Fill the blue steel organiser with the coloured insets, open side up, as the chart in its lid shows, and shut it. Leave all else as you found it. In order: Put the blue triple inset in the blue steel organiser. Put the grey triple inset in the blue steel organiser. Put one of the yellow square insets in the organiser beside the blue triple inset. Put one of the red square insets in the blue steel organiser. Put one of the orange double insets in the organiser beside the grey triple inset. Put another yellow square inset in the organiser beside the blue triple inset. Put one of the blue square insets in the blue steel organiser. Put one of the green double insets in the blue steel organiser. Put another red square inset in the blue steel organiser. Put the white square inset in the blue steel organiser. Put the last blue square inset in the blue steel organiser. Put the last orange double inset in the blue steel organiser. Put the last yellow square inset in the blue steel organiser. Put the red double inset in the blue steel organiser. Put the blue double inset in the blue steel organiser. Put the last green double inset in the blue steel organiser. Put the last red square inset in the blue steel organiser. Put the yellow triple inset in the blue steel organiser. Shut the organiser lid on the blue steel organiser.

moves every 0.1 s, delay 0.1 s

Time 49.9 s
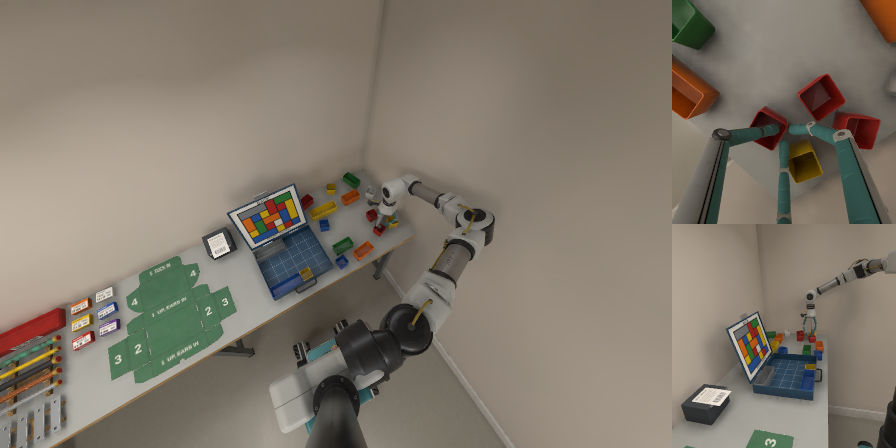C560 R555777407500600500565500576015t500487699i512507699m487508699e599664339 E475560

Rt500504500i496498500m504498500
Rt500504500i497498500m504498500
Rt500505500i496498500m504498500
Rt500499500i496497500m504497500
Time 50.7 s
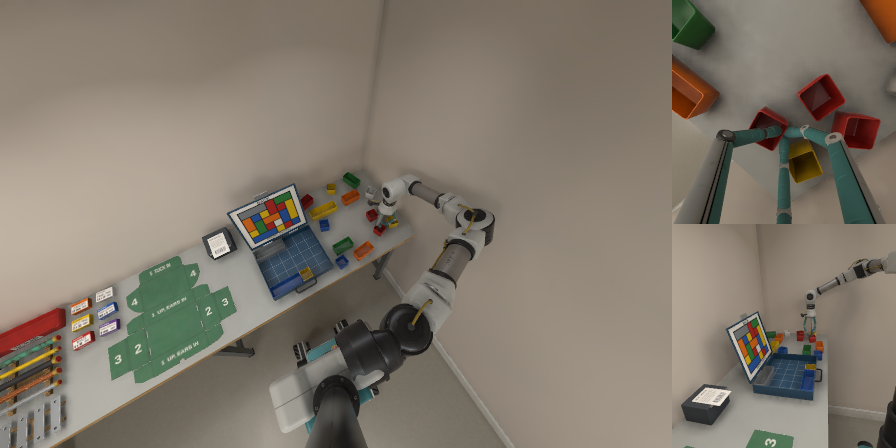C560 R555777407500600500565500576002t500490700i504503700m493504699e599664339 E475560

Rt500518493i482489490m521488490
R499497498t500517493i481487489m520488490
R499488498i481487490
R499475498i482488491e505491496
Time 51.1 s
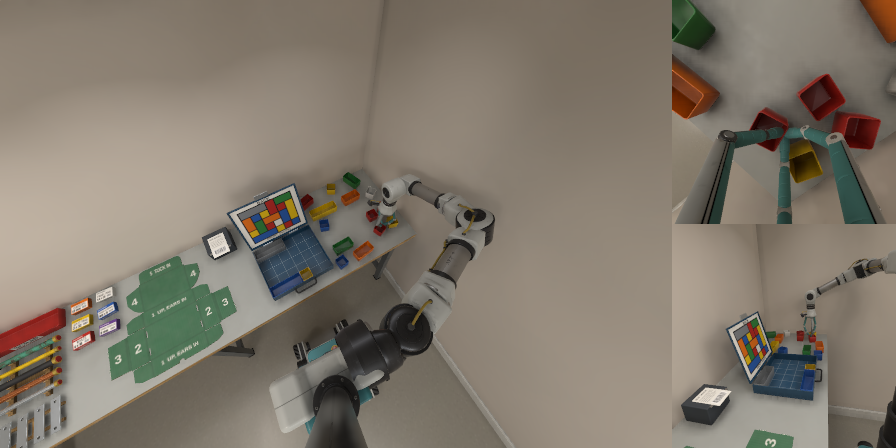C560 R555776406500600500565500576000t500493699i504503699m495504699e600664339 E475560

R499455498e509487492
R495440495e512483491
R477448483500503500500
R458467469499505500500
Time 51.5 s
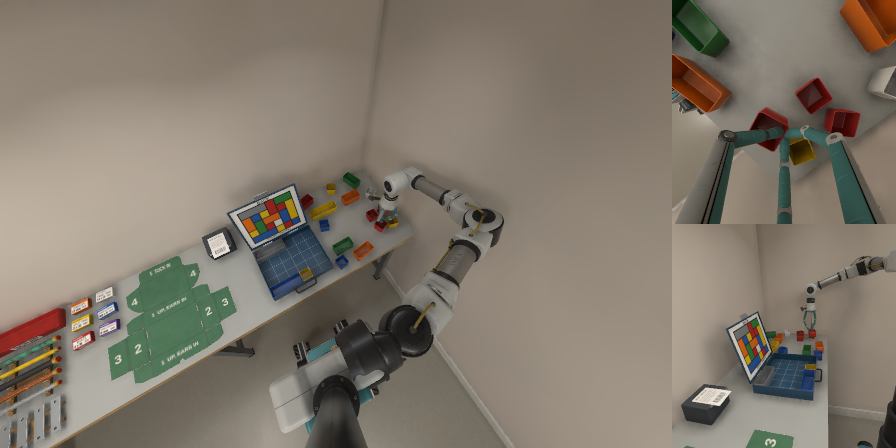C560 R553761405500600500565500576000t500493699i504504699m495504699e603659336 E475560

R441485457499507500500
R432494452499508500500
R428497449499509501500
R427498447499509501500
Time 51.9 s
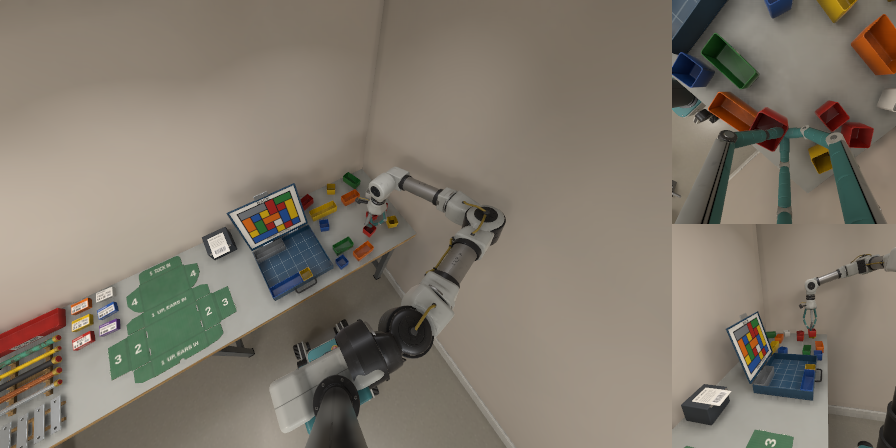C560 R534758392500600500572500570000t500493699i504504699m495504699e600658338 E475560

R427499447499509501500
R427499447499509501500
R427498448499509501500
R428499447499510501500
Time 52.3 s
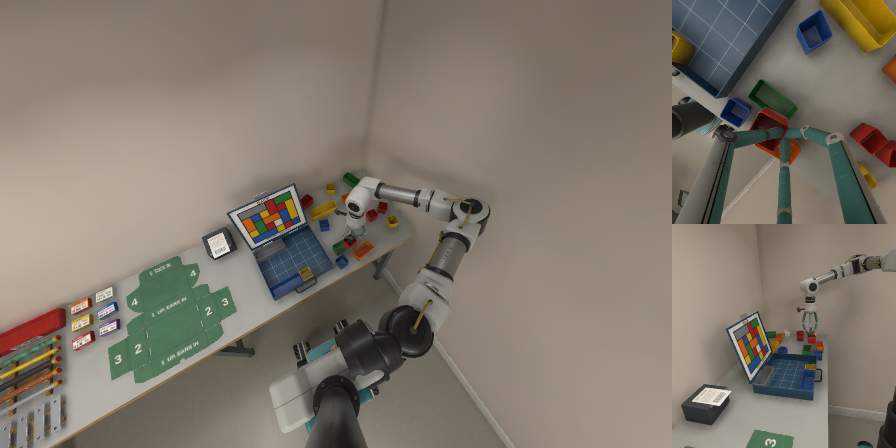C560 R510758375499600499578501563000t500493699i504504699m495504699e590658346 E475560

R428499447498510502500
R430499448499509502500
R438500454499508502500
R448501461499507501500
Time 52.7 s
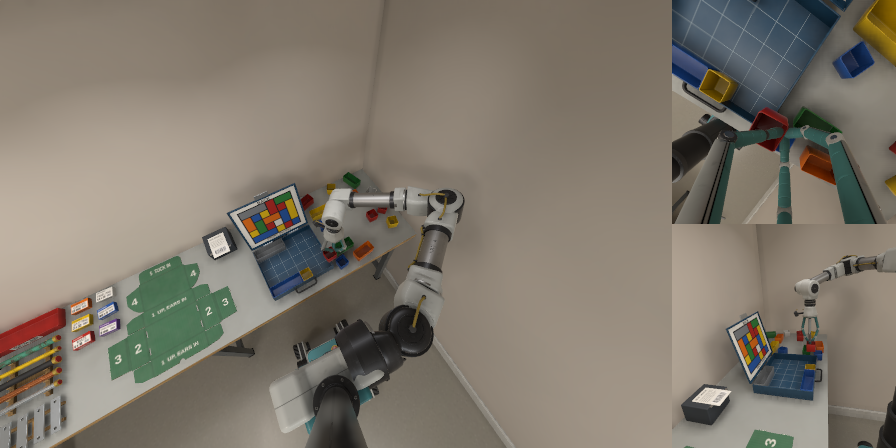C560 R489758359498600498584503554000t500493699i504504699m495504699e575660355 E475560

R462502472
R475504480499503501500
R486507488
R493509494e489487504
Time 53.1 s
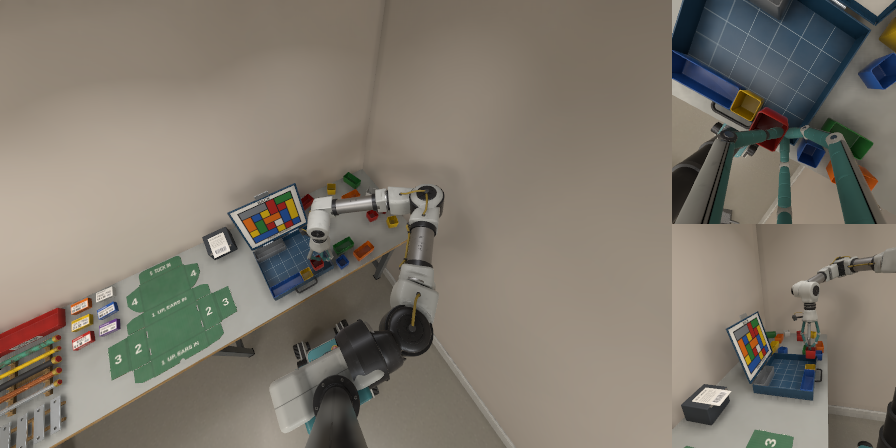C560 R480759353497600497586504551000t500493699i504504699m495504699e567661359 E475560

R497507497
Ri482489491
hold
hold
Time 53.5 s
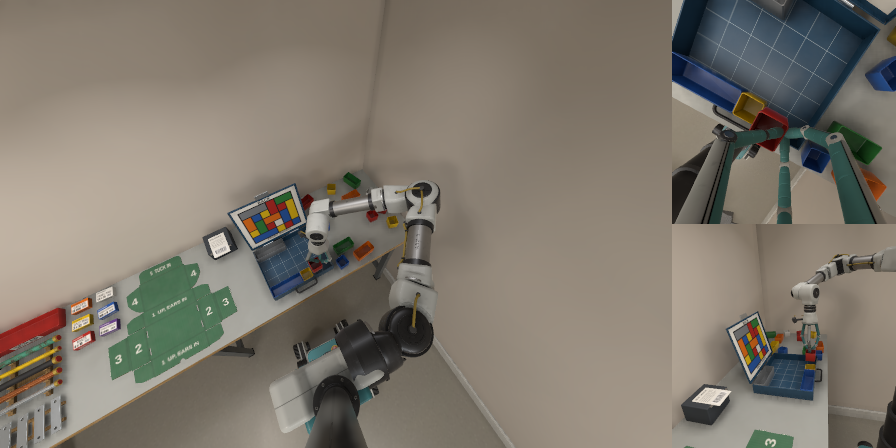C560 R478762352496600497586504550000t500493699i503504699m495504699e563658360 E475560

Rt500516494i482488491
R500499499
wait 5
R500500499
hold
hold
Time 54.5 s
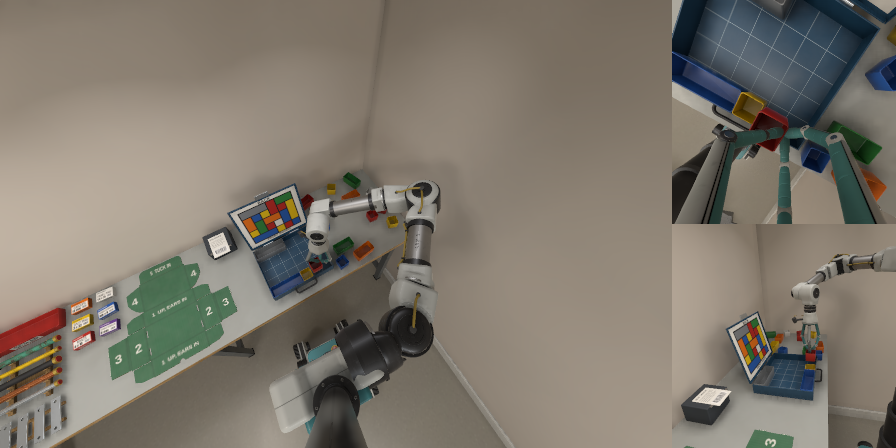C560 R478762352496600497586504550000t500493699i504504699m495504699e563658360 E475560

hold
R499501498501501500500
R499504498501502500500
R499507498
R499510498
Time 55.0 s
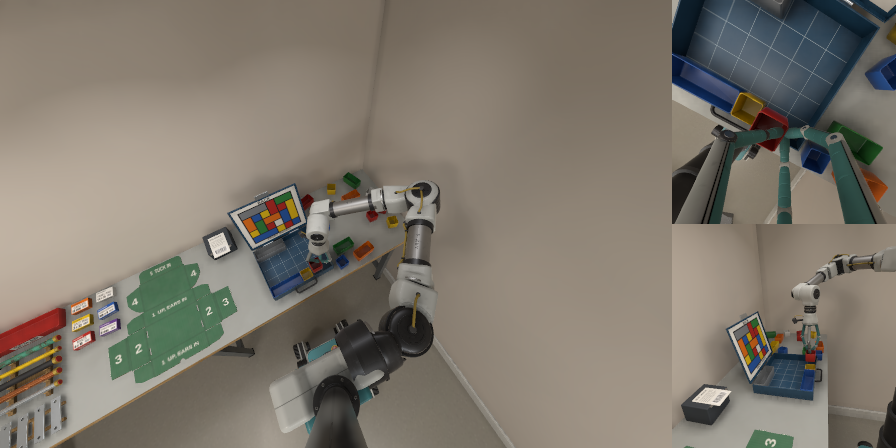C560 R478764352496600498587504549000t500493699i504504699m495504699e563658360 E475560

R499513499i481488490
R499516499
R499518498
R499520497i482488491
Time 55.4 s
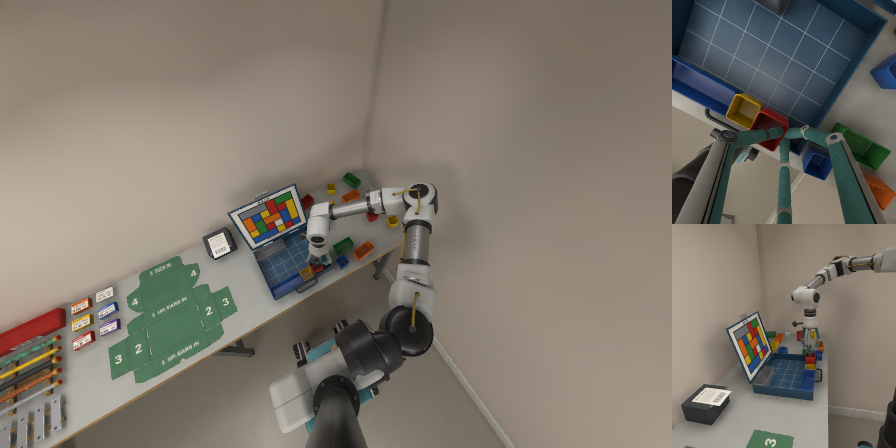C560 R478768352496600498587504549000t500493699i503504699m495504699e562660360 E475560

R499519495
R499517495
R499513496
R499509496
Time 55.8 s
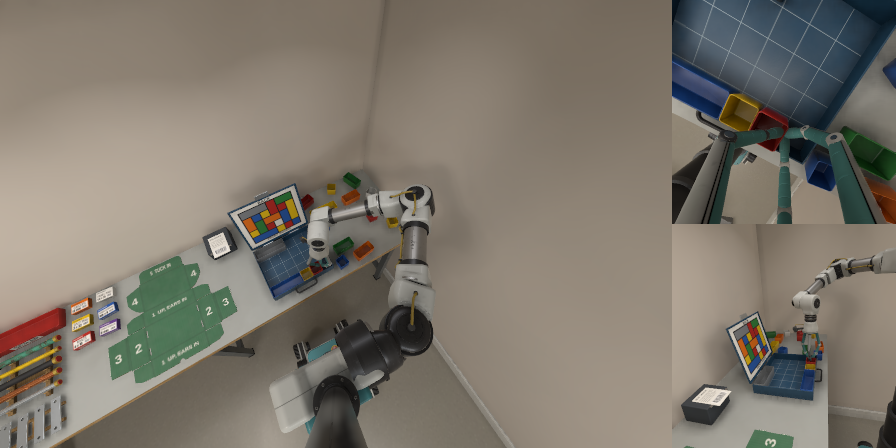C560 R478775351497600498587504549000t500493699i504504699m495504699e560664361 E475560

hold
R499502498
hold
hold
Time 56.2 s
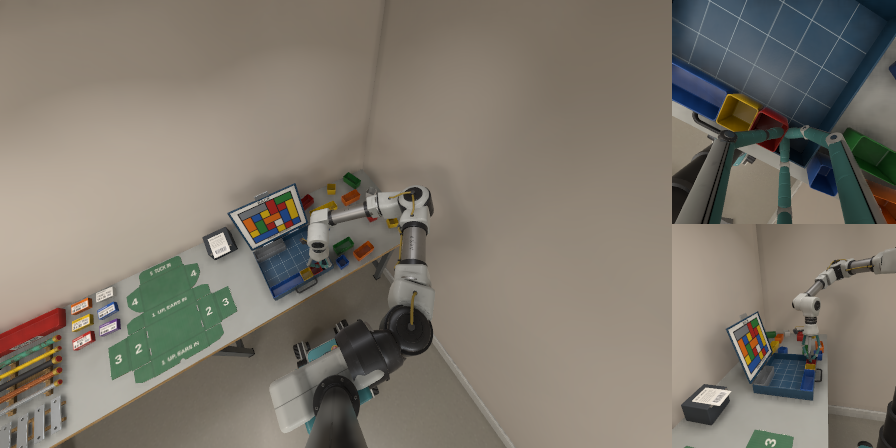C560 R478776351496600498587504549000t500493699i504504699m495504699e560665361 E475560

hold
Rt500512496i486491493m515491493
Rt500504499i495497498m505497498
Rt500499500i501500500m499500500
Rt500499500i501500500m499500500
Rt500498500i501500500m499500500
Rt500498500i502501500m498501500
Rt500494500i507503500m494502500
Ri508503500m493503500
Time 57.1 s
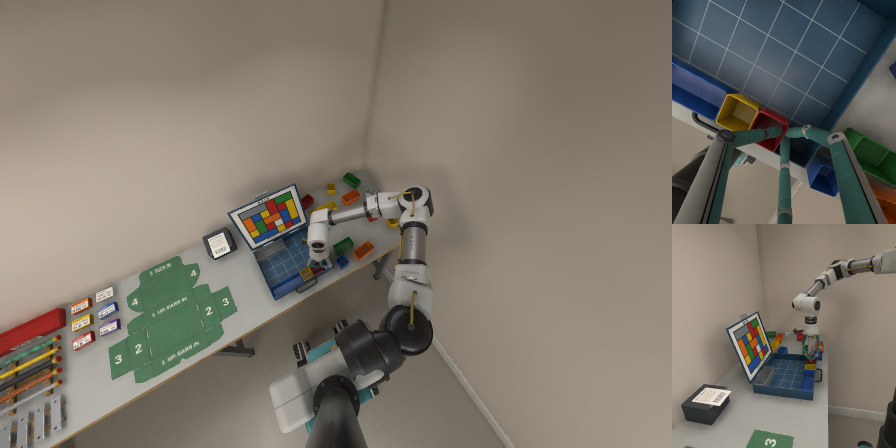C560 R478776351496600498587504549005t500490699i506505699m493506699e560665361 E475560

Rt500497500i505502500m495502500
Rm498500500
R500498499
R501494499
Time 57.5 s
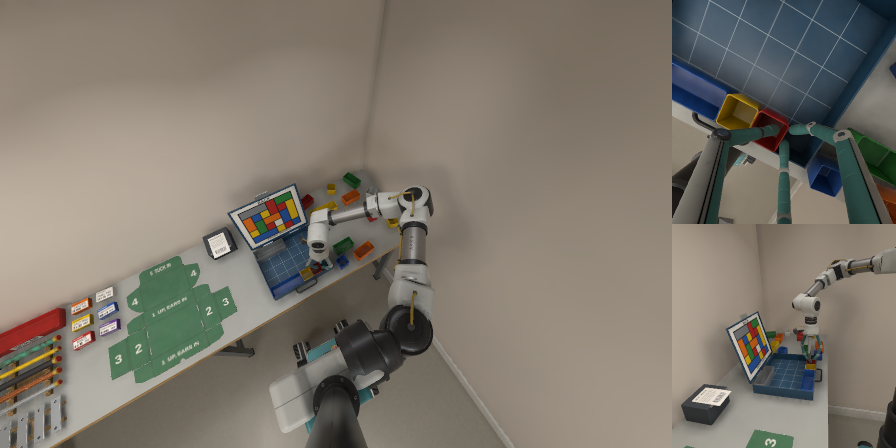C560 R478776351496600498587504549017t500485699i513508699m487508699e560665361 E475560

R501488499
R501475499
R503465500500502499500e511480498
R514466505500510499500
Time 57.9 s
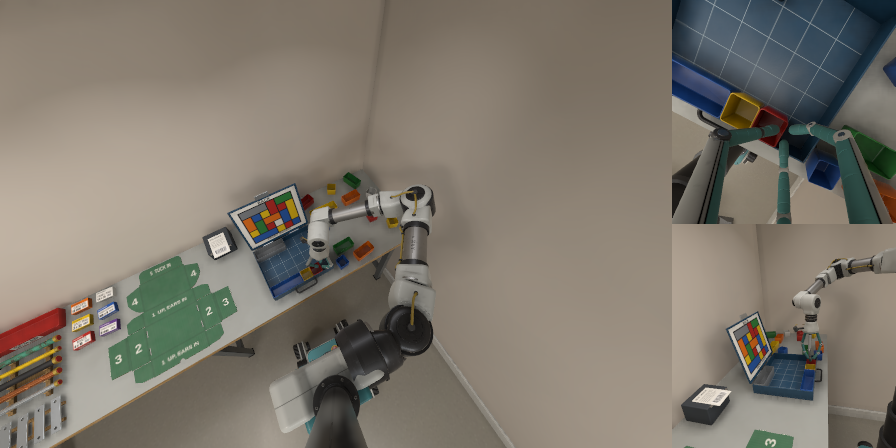C560 R479770351496600498587504549017t500485699i513508699m487507699e562662360 E475560

R529476509500520499500
R544486515500532499500
R555493519500541499500
R562497522500547498500
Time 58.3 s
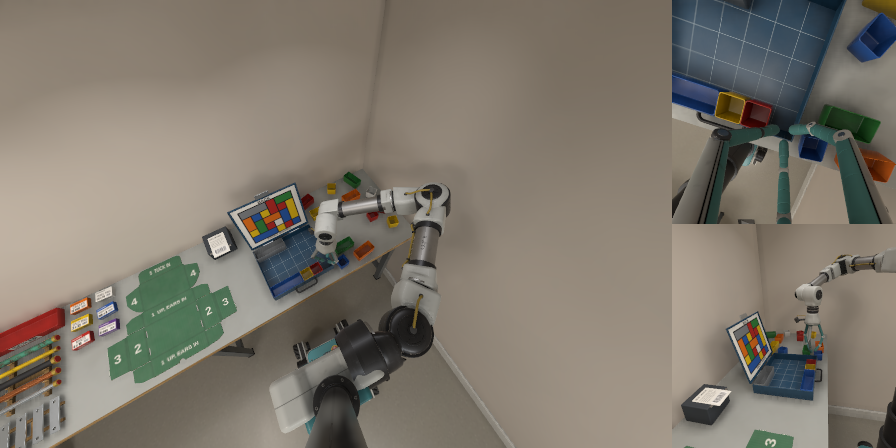C560 R488763355497600499596503527017t500485699i513508699m487507699e571658358 E475560

R566498522500550498500e559500468
R568499519500551498500
R568499516500550498500
R567499511500549498500
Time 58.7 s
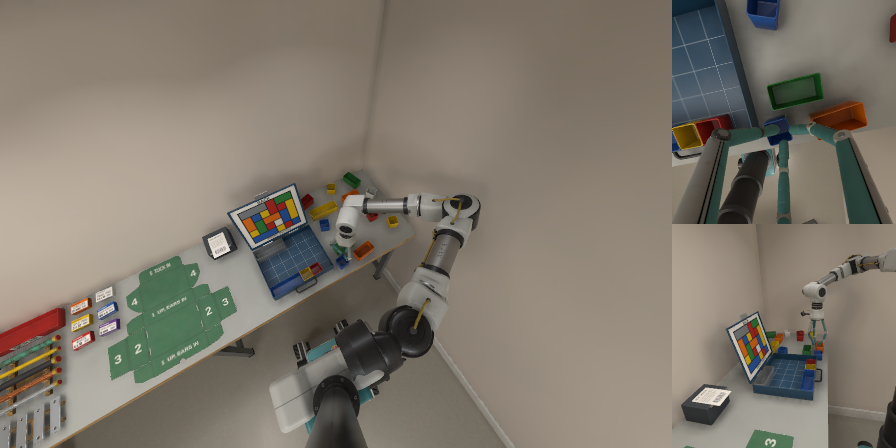C560 R509764362498600500596502473017t500485699i513508699m487507699e589658348 E475560

R563499508500547498500
R551500505500541498500
R538502502500532498500
R525504500500521499500
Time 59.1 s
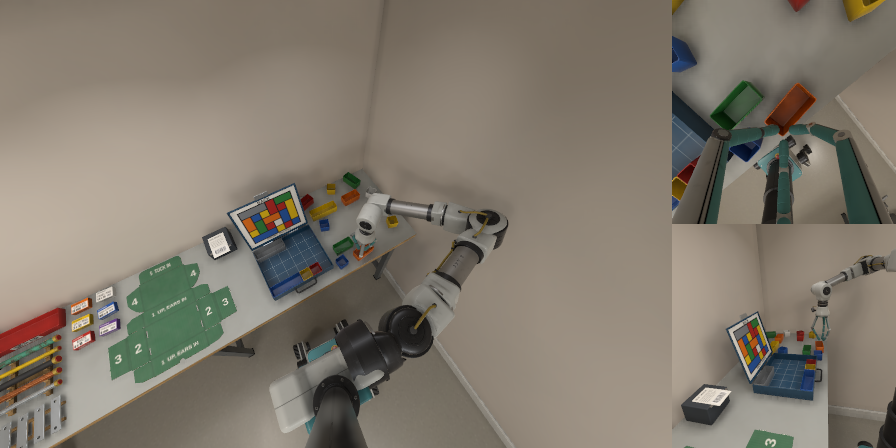C560 R529764365500600500569500427017t500485699i513508699m487507699e606660333 E475560

R517506500
R511509500500505499500
R506511499
R503512499
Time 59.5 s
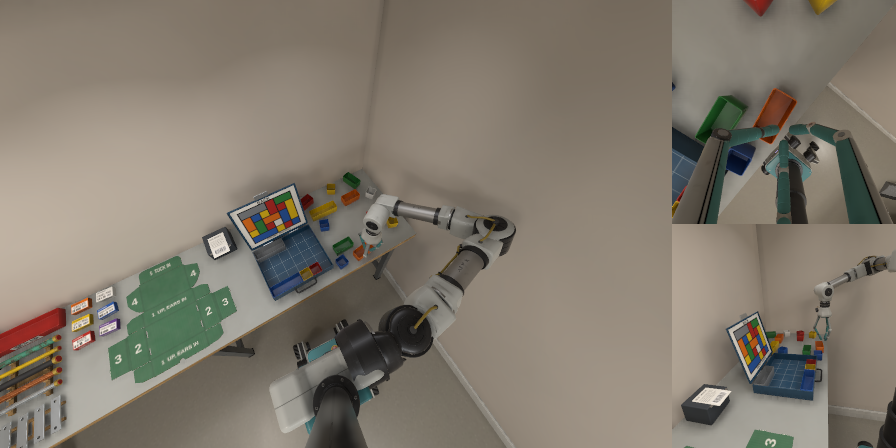C560 R533766366500600500561500421017t500485699i513508699m487507699e608661331 E475560

R500511499500500500500
R500508498
hold
hold
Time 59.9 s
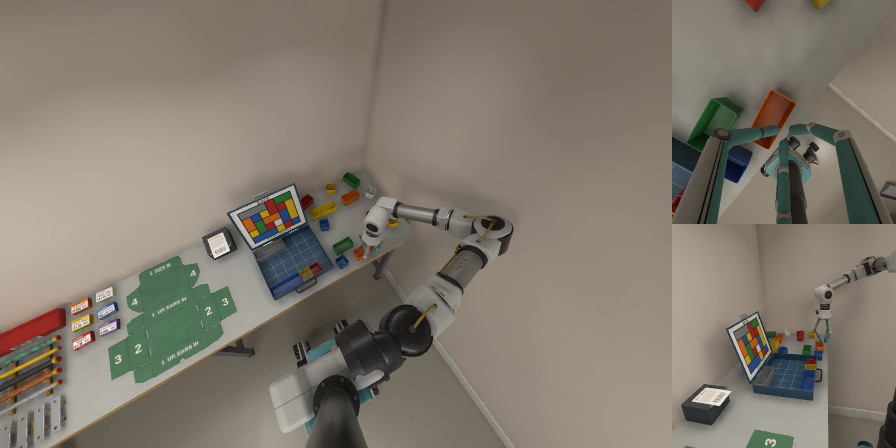C560 R534770365500600500561500421017t500485699i513508699m487507699e607662331 E475560

hold
hold
R499503500
R499507500
R499512500e497500504
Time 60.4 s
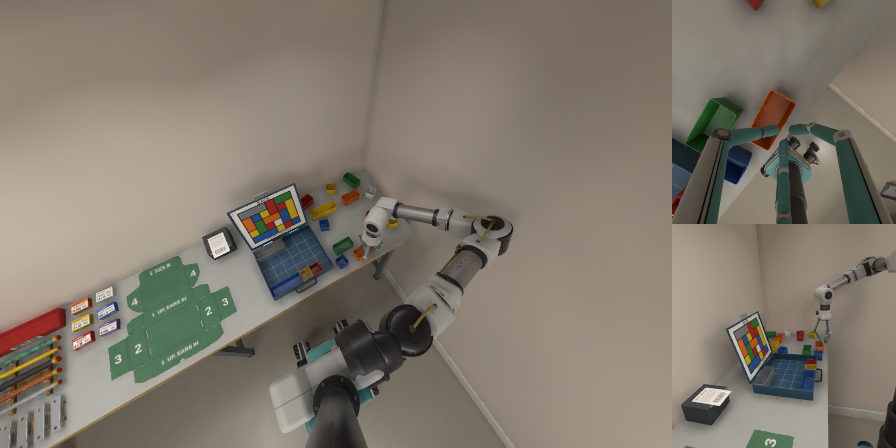C560 R534771366500600500561500421017t500485699i513508699m487507699e607662332 E475560

R499514500
R499514499
R499512499
R500508499
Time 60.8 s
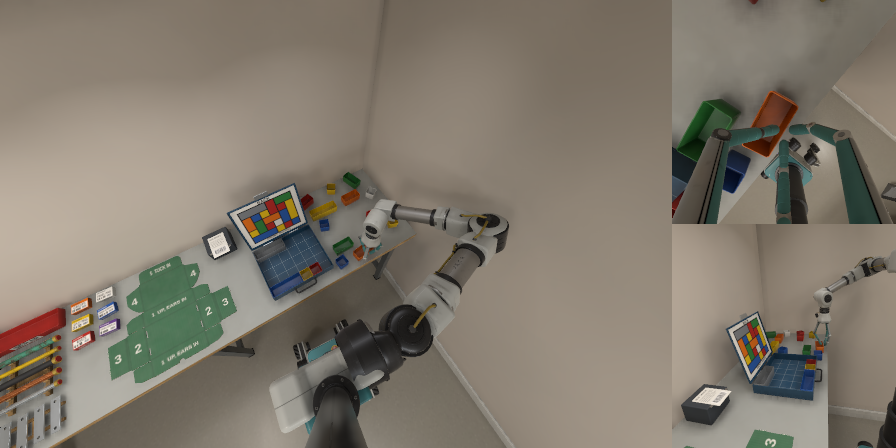C560 R534776366500600500561499421017t500485699i513508699m487507699e606662334 E475560

R500504499
hold
hold
hold
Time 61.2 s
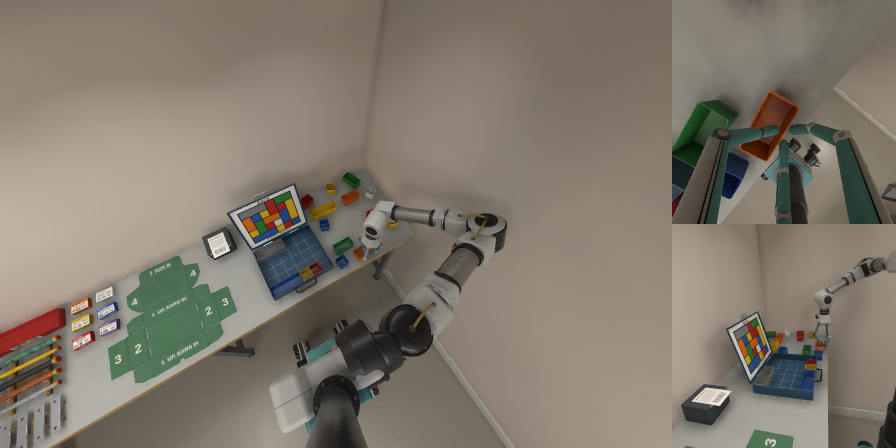C560 R534777366500600500561500421017t500485699i513508699m487507699e605663334 E475560

Rt500502500i498498500m502499500
Rt500504500i497497500m504498500
Rt500504500i497497500
Rt500504500i496498500m504498500
Rt500504500i496498500m504498500
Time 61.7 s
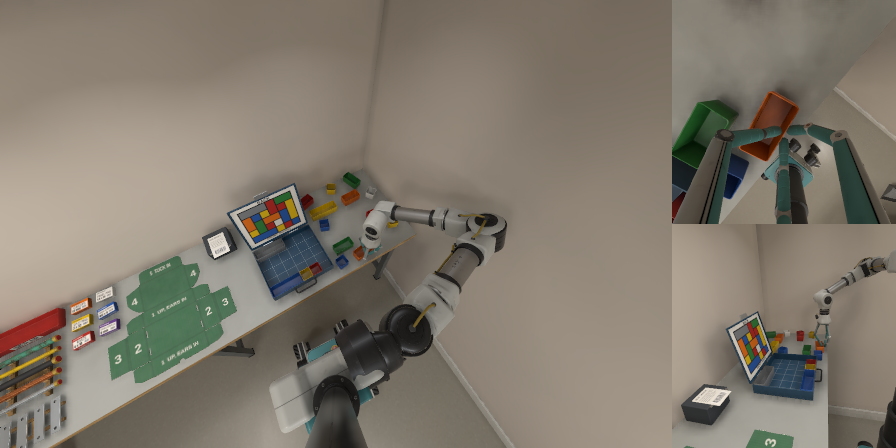C560 R534777366500600500561500421008t500490699i509505699m491505699e605663334 E475560

Rt500504500i496498500
Rt500499500i496497500m504498500
Ri501500500m504497500
Rm504497500
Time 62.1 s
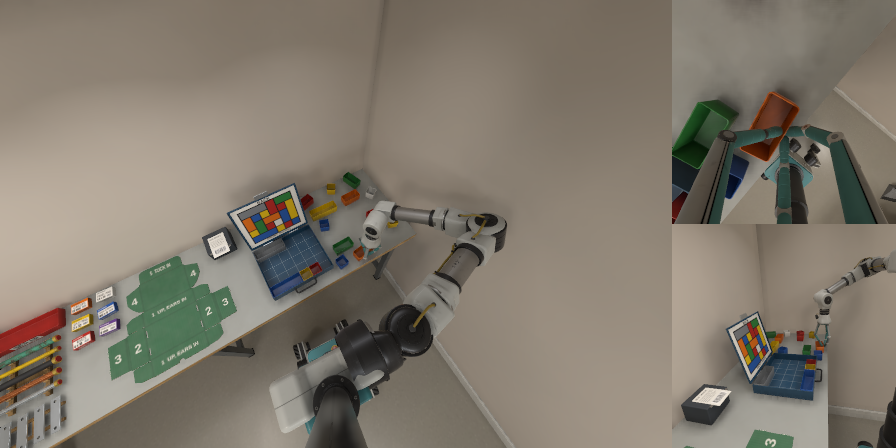C560 R534777366500600500561500421004t500489700i506504700m494504700e605663334 E475560

Rt500504499i495497498m503498498
Rt500510497i487492495m510494495
Rt500516494i480488491m517490491
R499497498t500517493i479488490m519488490
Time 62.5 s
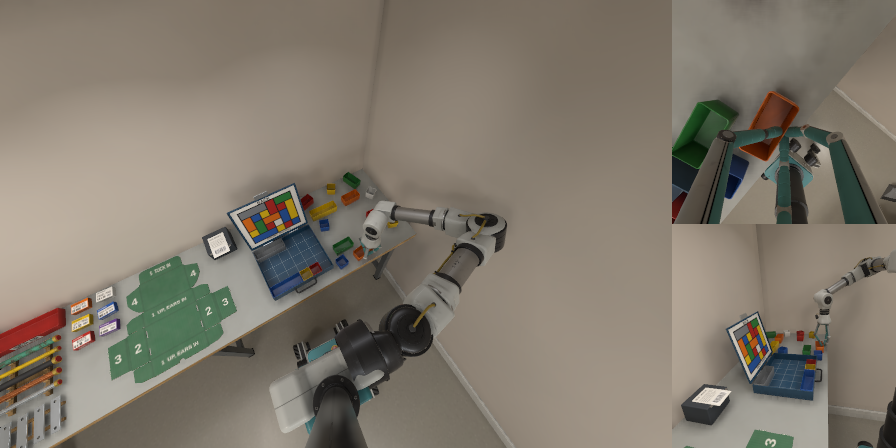C560 R534777366500600500561500421000t500491699i505503699m496503699e605663334 E475560

R499488498
R499475499
R500455499
R496441497500498500500
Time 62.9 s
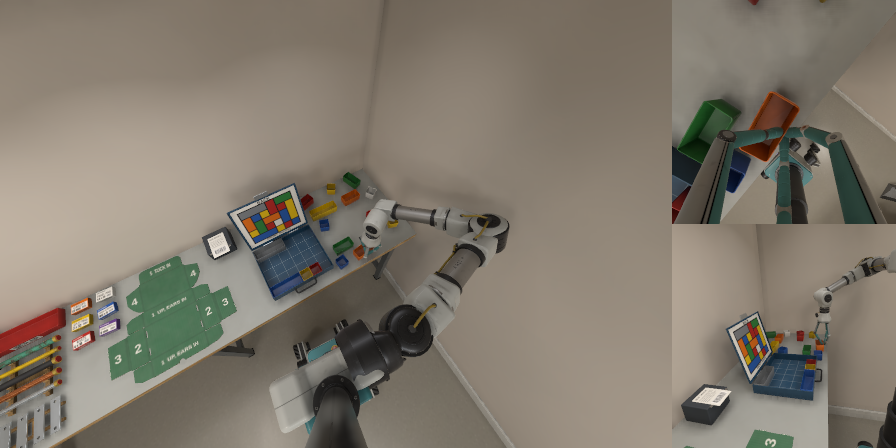C560 R534771366500600500561500421000t500492699i504503699m496503699e607662332 E475560

R476448495501491500500
R453465492501483500500e477489525
R432483490500476500500e457489542
R421492490500472500500e443490550
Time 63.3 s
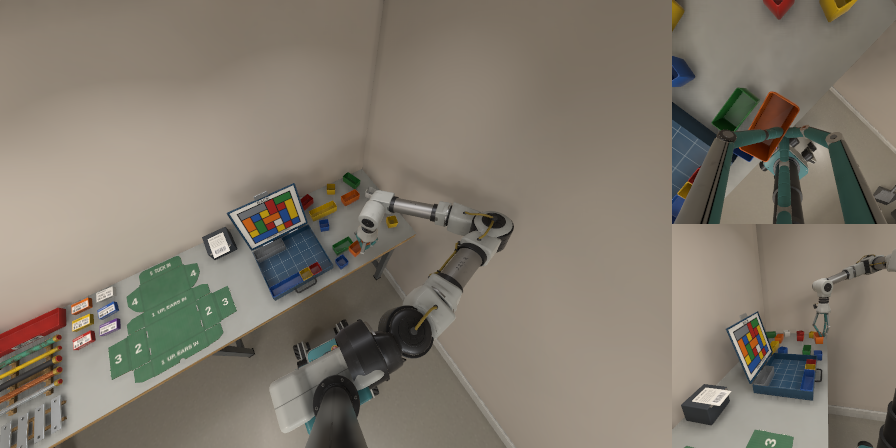C560 R522759365500600501572501430000t500492699i504503699m496503699e602659337 E475560

R417497488500470501500e436492549
R416498487501469501500
R415499487501469501500
R415499487501469501500
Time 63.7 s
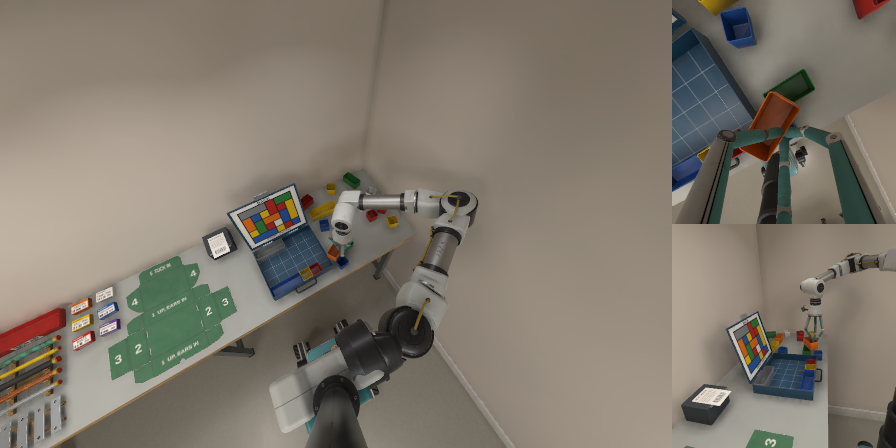C560 R500758362500600501589501454000t500492699i504503699m496503699e586656350 E475560

R415499487500469501500
R415498487500469502500e423503523
R416499487500470502500e424503518
R416498487500470502500e425504512
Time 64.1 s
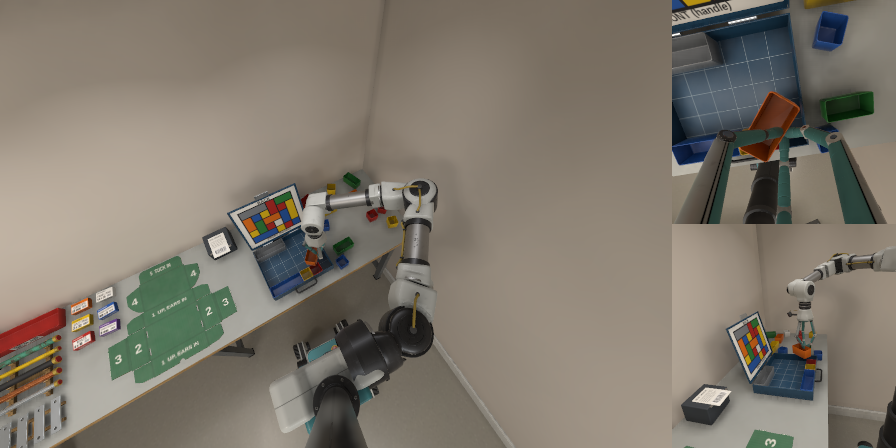C560 R473758358499600500599501487000t500492699i504503699m496503699e561657360 E475560

R415498487500469502500e423505507
R416499487500469502500
R417499488500470502500
R421499488500471502500
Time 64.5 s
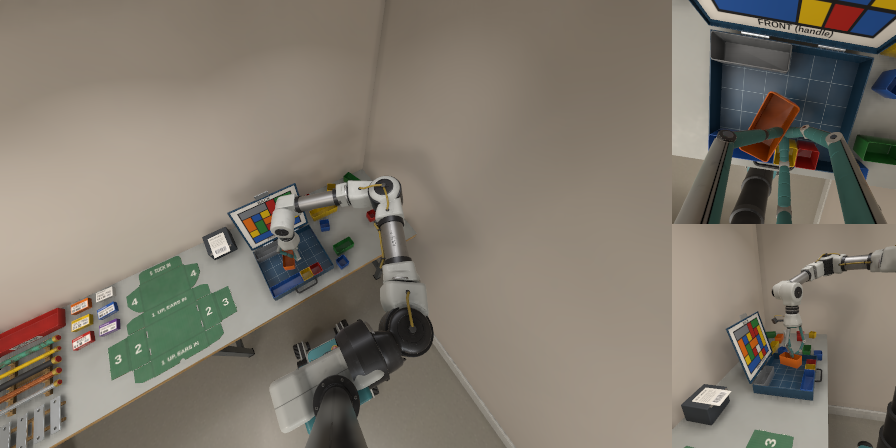C560 R447758355498600499598502521000t500492699i504503699m496503699e535658363 E475560

R433500490500474502500
R448501491501479501500
R464503494501486501500
R477505496
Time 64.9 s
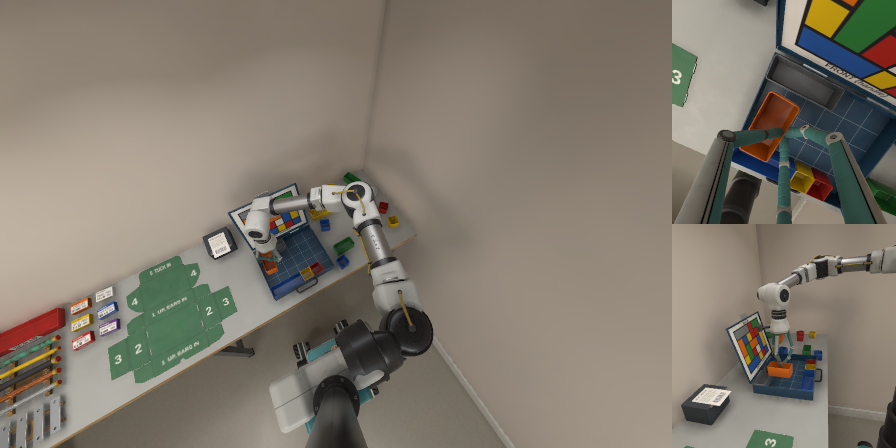C560 R425758352497600498587503548000t500492699i504503699m496503699e513661360 E475560

R487509497
R494510498
R498508499
R499504499500500501500
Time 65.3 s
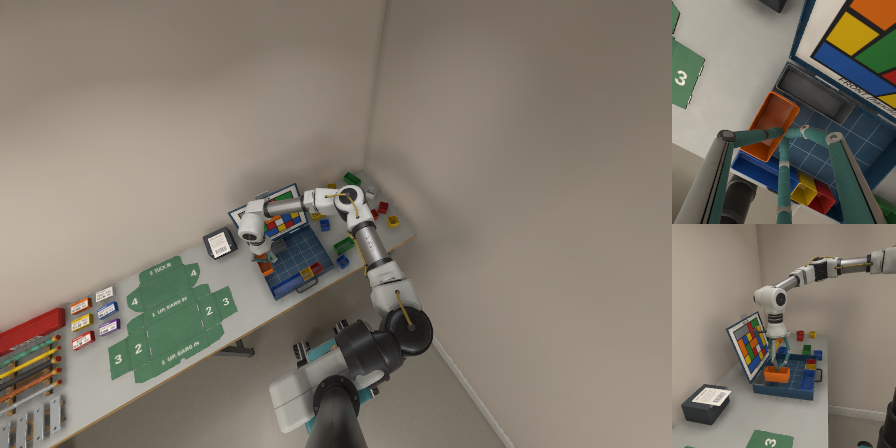C560 R422761352497600498586504551000t500492699i504503699m496503699e510664360 E475560

hold
hold
hold
R500503499501500499500
R501507499502499499500
